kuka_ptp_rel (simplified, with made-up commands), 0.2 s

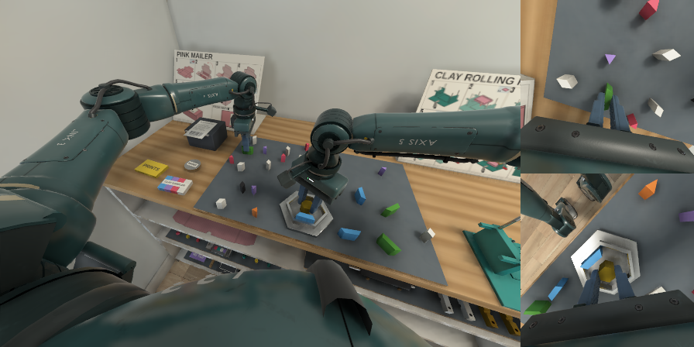R joints 102 16 -104 104 -81 77 -65, 391 -3 53, 0 0 -100, 49 87 0, 27. L joints 91 34 -94 67 -88 87 -48, 581 242 42, 0 0 -100, -99 -16 0, 11. Torso joints 307. Base. Camera 106 27 418, 67 23 -70, 33 -95 0

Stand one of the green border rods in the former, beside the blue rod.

R: GRIP(31.7)
L: GRIP(10.0)
